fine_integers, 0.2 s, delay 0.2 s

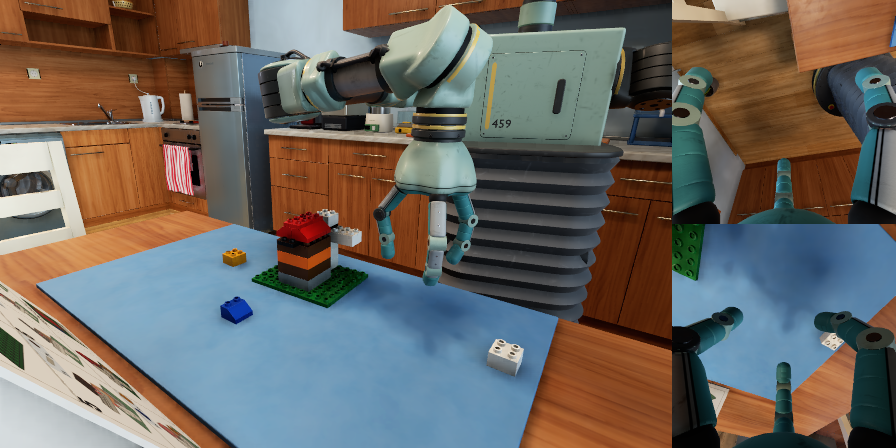R 496 -135 864, 0 -1 -100, 28 96 -1, 77, tips 0 -53 147, 37 21 147, -37 21 147. L 496 301 1010, 0 0 -100, 0 -100 0, 142, tips 0 82 147, 71 -41 147, -71 -41 147. Base. Camera 945 -98 1050, -90 -32 -31, -34 94 0
49619,-13487,86390,-4461,-31064,90,7661,0,-5349,14702,3701,2118,14687,-3722,2109,14701,49641,30148,100976,31411,3,-29,14210,0,8201,14657,7109,-4106,14653,-7111,-4101,14653,0,0,0

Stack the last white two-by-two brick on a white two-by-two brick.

51905,-7105,84126,-4670,-31075,68,5190,0,-3605,14704,2767,1568,14693,-2744,1548,14709,49641,30160,100965,31416,3,-48,14210,0,8202,14656,7109,-4106,14653,-7111,-4101,14653,3,6,1
